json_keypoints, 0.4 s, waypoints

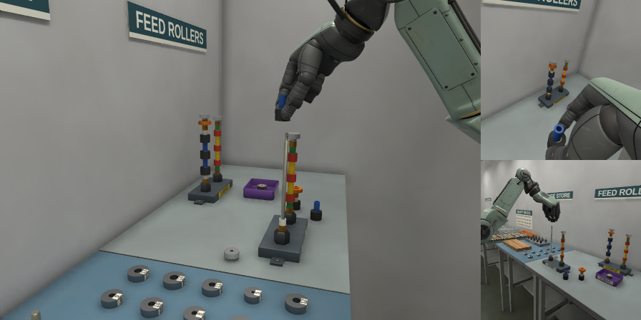R 585 -162 286, 42 3 -91, 7 -100 0, 12, tips 20 32 149, 21 74 150, 8 54 75, -13 51 67. Base. Camera 724 454 338, -9 -97 -23, -100 9 2
{"arm": {"points": [534.4, -164.6, 394.4, 583.9, -145.5, 285.5, 586.1, -177.8, 285.6], "thumb": [19.9, 32.3, 148.6], "index": [20.9, 73.6, 150.5], "middle": [8.0, 54.0, 75.3], "ring": [-13.5, 50.9, 67.4]}, "base": [0.0, 0.0, 0.000]}

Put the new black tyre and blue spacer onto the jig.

{"arm": {"points": [526.3, -163.4, 384.4, 576.0, -149.5, 275.6, 577.7, -169.5, 275.7], "thumb": [20.8, 43.7, 145.8], "index": [23.2, 61.6, 147.4], "middle": [8.0, 54.0, 75.2], "ring": [-13.5, 50.9, 67.3]}, "base": [0.2, 0.0, 0.000]}
